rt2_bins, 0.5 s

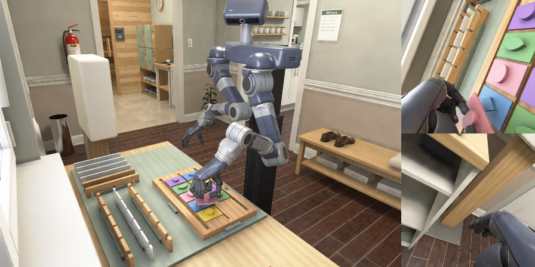R 211 -240 786, 0 0 -100, 100 0 0, 96, tips 15 -12 123, 21 106 124, 4 106 125, -13 107 122, -28 104 102. L 401 486 933, 6 32 -95, -99 16 -1, 9, tips 18 -29 106, 18 -62 109, 6 -44 67, -10 -41 60, -21 -41 55. Base. Camera 656 1145 1448, -31 -87 -37, -94 33 1

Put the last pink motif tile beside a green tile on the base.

0 128 128 128 128 128 128 0 128 128 128 128 128 128 128 128 128 128 128 128 128 128 128 75 137 117 129 129 197 241 128 128 128 128 128 128 128 128 128 128 128 128 128 128 128 128 128 128
